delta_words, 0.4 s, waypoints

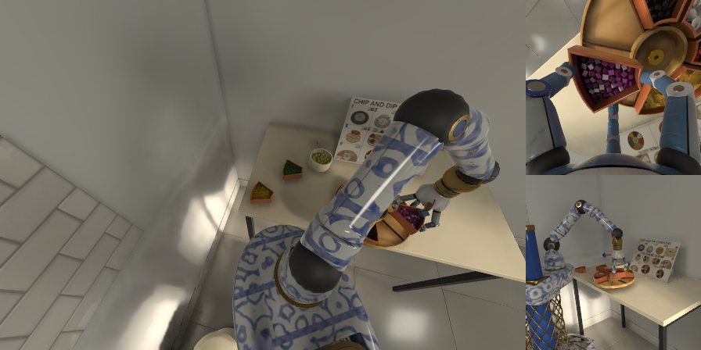R 528 646 293, -5 100 0, -22 -1 98, 81, tips 0 -65 147, 39 27 147, -28 16 147. Base. Camera 775, 0 82 57, 100 0 0

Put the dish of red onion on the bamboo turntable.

R right 2 down 21 tipaway 0 close 15t500519501i496490499m505488497 B500500500
